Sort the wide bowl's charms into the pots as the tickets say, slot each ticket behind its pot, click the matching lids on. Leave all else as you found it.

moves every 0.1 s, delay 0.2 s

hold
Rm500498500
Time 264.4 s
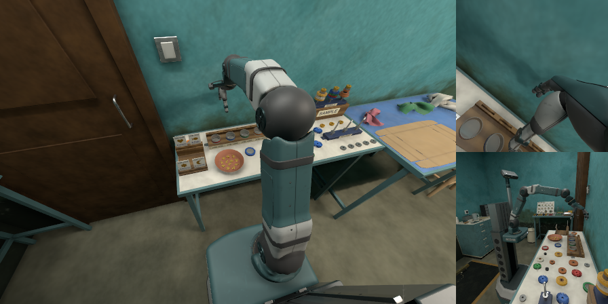C549 R488606421501600500476500597096t515488623i521606624m504606625e518544308 E486549

Ri498500500m500481499
Ri496500500m500456485
Ri495500500m501445462
Rm502458456
Ri498500500m502482468
hold
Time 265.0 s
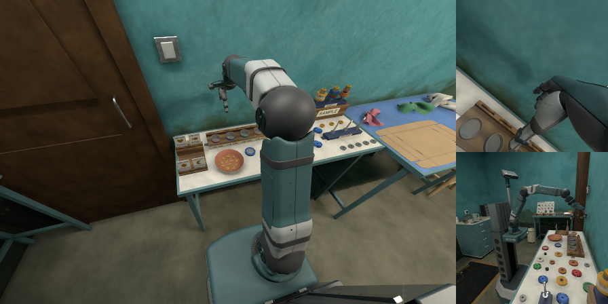C549 R488606421501600500476500597074t515488623i516605624m505548592e518544308 E486549

Rm501499493
hold
R500497500
R500490500e500491500
R500482500e500482500
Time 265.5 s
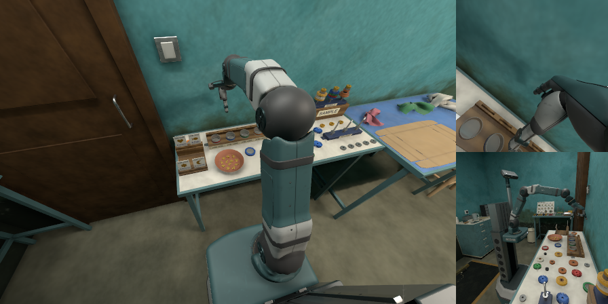C549 R488606421501600500476500597072t515488623i516605624m507543575e518544308 E486549

R500478500e500478500
R500478500e500479500
R500481500e500480500
R500488500e500484500
hold
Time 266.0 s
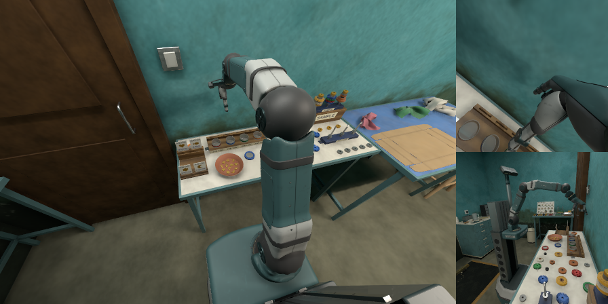C549 R488605421501600500476500597072t515488623i516605624m507543575e518544308 E486549

R500500500
hold
hold
hold
B500500501
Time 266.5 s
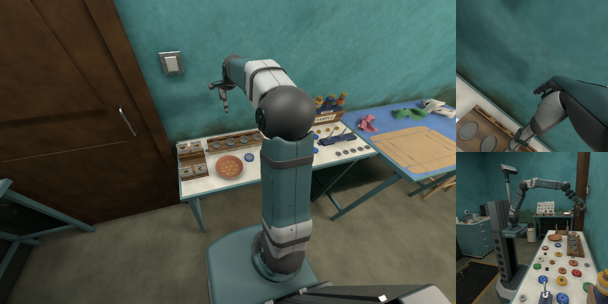C549 R488606421501600500476500597072t515488623i516605624m507543575e518544308 E486549

B500500505
B499500512
B498500520
B498500526
B498500532
R499500500 B498500538
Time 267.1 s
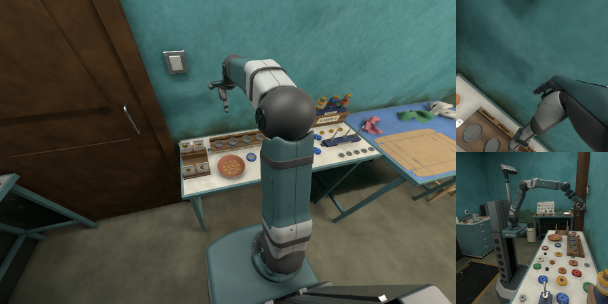C549 R488606421501600500476500597072t515488623i516605624m507543575e517544307 E486549

B497500545
B496500550
B496500555
B496500560
R499500500 B496500565
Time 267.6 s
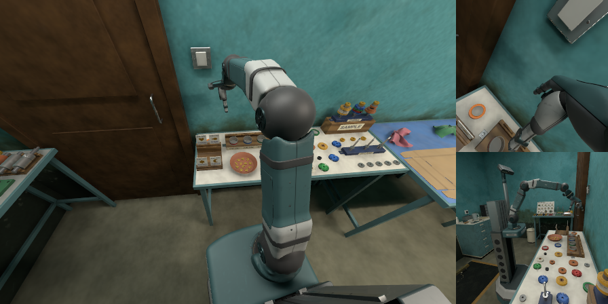C549 R487606421501600500476500597072t515488623i516605624m507543575e517544307 E486549

B495500569
B495500572
B495500575
B495500578
B494500581
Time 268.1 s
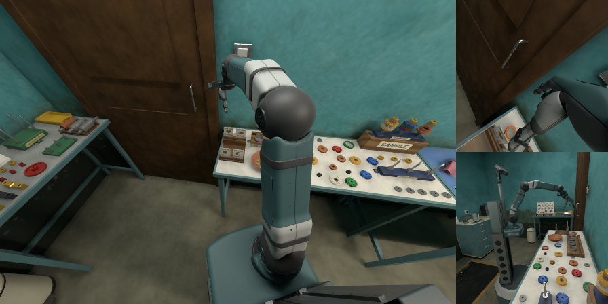C549 R487606421501600500476500597072t515488623i516605624m507543575e516544307 E486549

B494500583
B494500584
B494500585
B494500585
R499500499 B494500584
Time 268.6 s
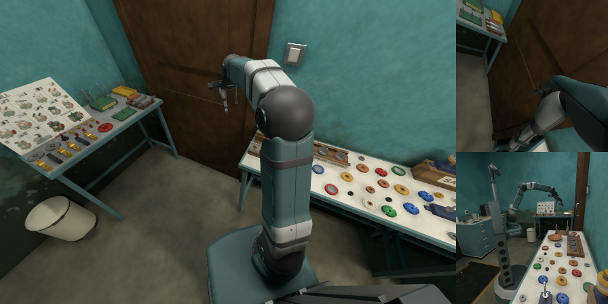C549 R487606421501600500476500597072t515488623i516605624m507543575e516544307 E486549

B494500583
B494500582
B494500581
B494500578
B495500574
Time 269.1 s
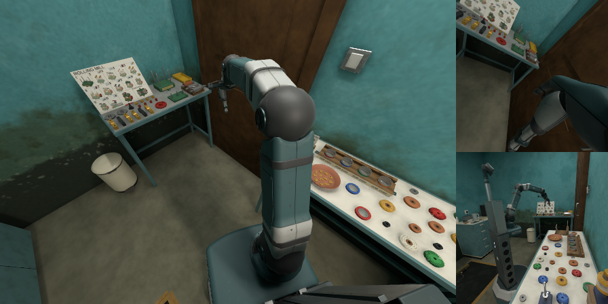C549 R487606420501600500476500597072t515488623i516605624m507543575e516544307 E486549

B495500570
B495500566
R501500500 B495500562
B496500557
B497500551
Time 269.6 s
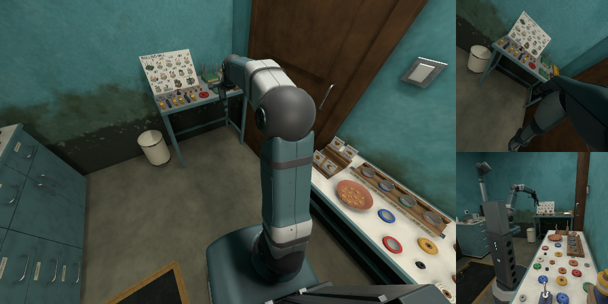C549 R487606420501600500476500597072t515488623i516605624m507543575e517544307 E486549

B497500545
B497500539
R501499500 B497500534
B498500527
B498500521
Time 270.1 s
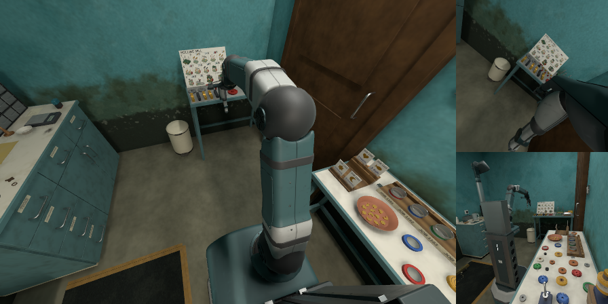C549 R487606421501600500476500597072t515488623i516605624m507543575e517544307 E486549

B499500514
R501500500 B499500507
B495500502
B484500500
B470500500
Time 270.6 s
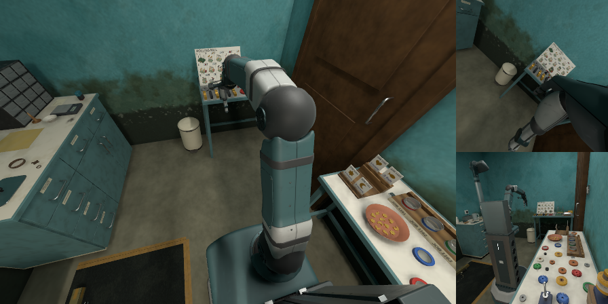C549 R488606421501600500476500597072t515488623i516605624m507543575e518544307 E486549

B464500501
B469500502
B484500502
hold
hold
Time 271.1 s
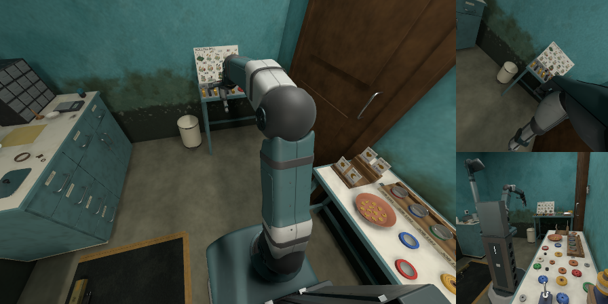C549 R488606421501600500476500597072t515488623i516605624m507543575e518544308 E486549

hold
hold
hold
hold
hold
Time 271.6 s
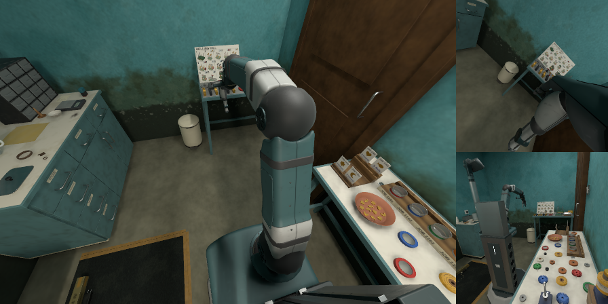C549 R488606421501600500476500597072t515488623i516605624m507543575e518544308 E486549

hold
hold
E495499
E477497
E448493
E415488
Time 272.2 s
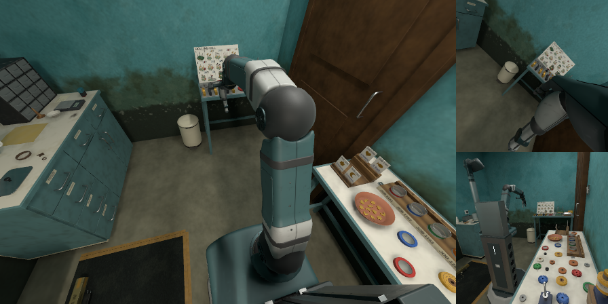C549 R486606421501600500475500597072t515488623i516605624m507543575e517544308 E485548

E386484
E365481
E356479
E360480
E376482
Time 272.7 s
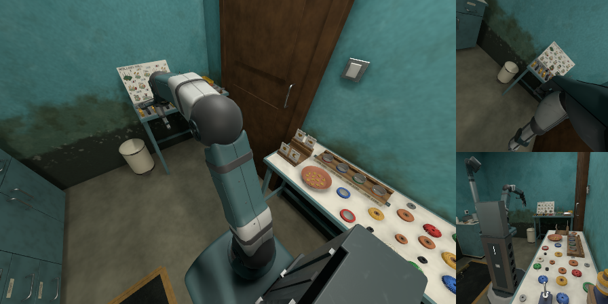C544 R390608391501600501430500571072t515488623i516605624m507543575e474546309 E455544

E402486
E437491
hold
hold
hold
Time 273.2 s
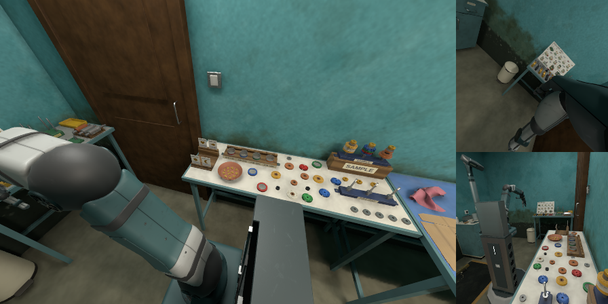C540 R320609310500600501402500522072t515488623i516605624m507543575e434548287 E422539

hold
hold
hold
R504501509500502500500t500502501i500498501
R509503520500504500500t500512501i499489501
R514505532500506500500i499489501
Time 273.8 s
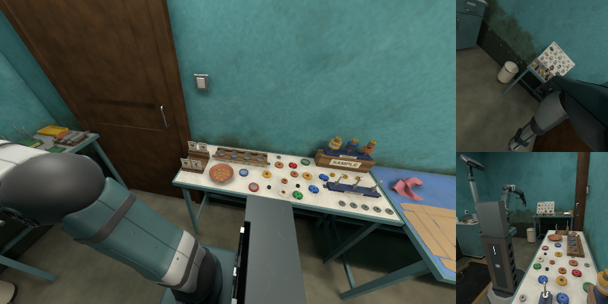C539 R318610307500600501402500521071t515488623i516605624m507543575e433547286 E421539

R517506540500508500500t500512501i500487498
R520507546500509500500t500507499i500488489
R523508548500510500500t500504498i501486483
R524508549500510500500t500506493i501489485
R525507549500510500500t500511485i501490492
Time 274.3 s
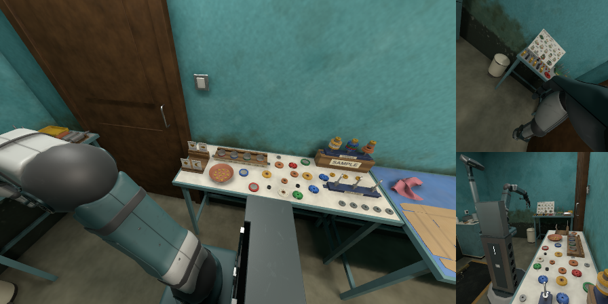C539 R328613328500600500407500536045t515503624i515582615m507543575e438546290 E421539

R526508549500510500500t500511484i501490498
R527508548500510500500t500510488i501488500
R528508547500510500500t501510494i501495500
R530507547500510500500t501510498i500495500
R532507546500510500500t501510499i500498500
